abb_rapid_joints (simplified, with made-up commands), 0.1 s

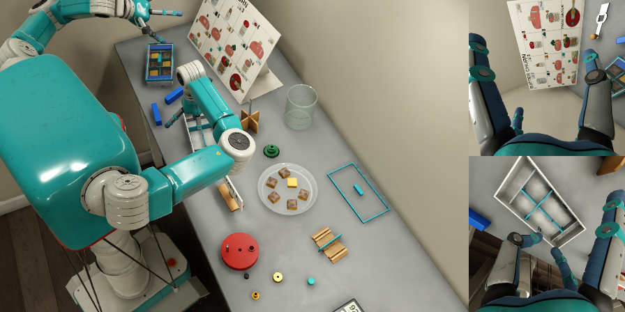R joints 72 15 -67 86 -109 95 14, 413 7 112, 0 -2 -100, -39 -92 1, 23, tips 0 -18 123, 96 0 109, 0 18 123, -96 0 109. L joints 42 59 -20 135 -137 89 -89, 489 261 329, 81 -12 -57, -53 -56 -64, 126, tips 0 73 123, 96 0 108, 0 -73 123, -96 0 108. Torso joints 559. Base. Camera -82 -775 1272, 36 43 -83, 77 -63 1
T_ROB_R: MoveAbsJ [71.7,15.4,-67.2,86.3,-109.0,94.7,14.0], v10, fine, tool0;
T_ROB_R: g_MoveTo 23.2;
T_ROB_R: Set_thumb [0.0,-18.3,122.8];
T_ROB_R: Set_index [95.6,0.0,109.0];
T_ROB_R: Set_middle [0.0,18.4,123.3];
T_ROB_R: Set_ring [-96.3,0.0,108.5];
T_ROB_L: MoveAbsJ [42.5,59.2,-20.4,134.9,-136.6,88.6,-88.5], v10, fine, tool0;
T_ROB_L: g_MoveTo 126.1;
T_ROB_L: Set_thumb [0.0,72.6,123.2];
T_ROB_L: Set_index [96.0,0.0,108.2];
T_ROB_L: Set_middle [0.0,-72.8,123.1];
T_ROB_L: Set_ring [-96.0,0.0,108.2];
Set_torso [559.0];
Set_base [0.0,0.0,0.0];

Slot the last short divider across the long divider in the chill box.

T_ROB_R: MoveAbsJ [71.1,23.8,-64.7,98.5,-105.7,98.1,15.9], v500, fine, tool0;
T_ROB_R: g_MoveTo 22.9;
T_ROB_R: Set_index [95.4,0.0,109.1];
T_ROB_R: Set_middle [0.0,18.5,123.3];
T_ROB_R: Set_ring [-95.9,0.0,108.7];
T_ROB_L: MoveAbsJ [42.5,59.1,-20.4,134.9,-136.6,88.7,-88.5], v10, fine, tool0;
T_ROB_L: Set_thumb [0.0,72.7,123.1];
T_ROB_L: Set_index [96.6,0.0,107.9];
T_ROB_L: Set_ring [-96.6,0.0,107.9];
Set_base [-0.1,0.0,0.0];
